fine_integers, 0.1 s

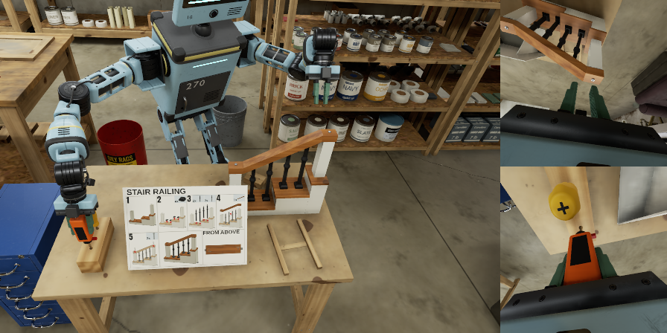R 518 -694 177, 23 -14 -96, 50 87 0, 42. L 664 160 486, 41 -23 -88, 49 87 0, 24. Base. Camera 1330 -678 1058, -58 47 -66, 58 81 7
51791,-69371,17744,7386,27782,-1070,4187,66443,15995,48559,6666,25768,-1699,2362,0,0,0

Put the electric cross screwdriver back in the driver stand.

51795,-69354,16726,7374,27768,-1070,3178,66403,16067,48578,6664,25762,-1702,2363,0,-5,-1
